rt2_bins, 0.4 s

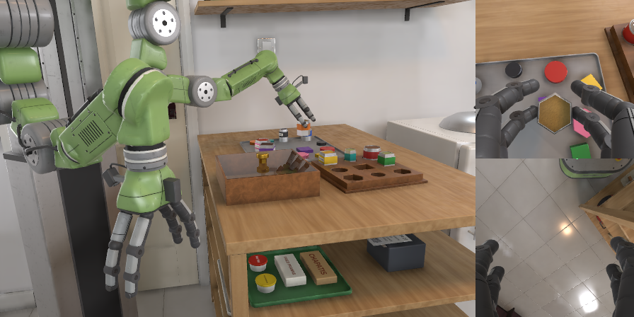R 452 -266 927, 0 0 -100, -1 100 0, 126, tips 18 -74 147, 18 74 147, -18 74 147, -18 -74 147. L 350 673 977, 48 30 -82, 52 -85 0, 36, tips 18 26 147, 18 -26 147, -18 -27 147, -18 28 147. Base. Camera 830 -648 1226, -49 83 -27, 87 50 -4

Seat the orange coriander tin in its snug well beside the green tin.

0 128 128 128 128 128 128 0 128 128 128 128 128 128 128 128 128 128 128 128 193 96 129 129 128 136 180 128 128 128 128 128 128 128 128 128 128 128 128 128 128 128
